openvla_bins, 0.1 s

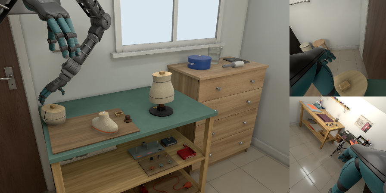R -209 -121 554, 5 90 42, 75 25 -62, 96, tips 15 -12 123, 21 106 124, 4 106 125, -13 107 122. L -541 5 1264, -29 76 58, 65 -29 70, 96, tips 15 23 117, 21 -117 117, 4 -118 119, -13 -118 115. Base. Camera 649, -1 -93 -38

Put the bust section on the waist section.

128 128 128 128 128 128 255 128 128 128 128 128 128 128 128 128 128 128 128 125 130 131 129 119 130 255 128 128 128 128 128 128 128 128 128 128 128 128 128 128 128
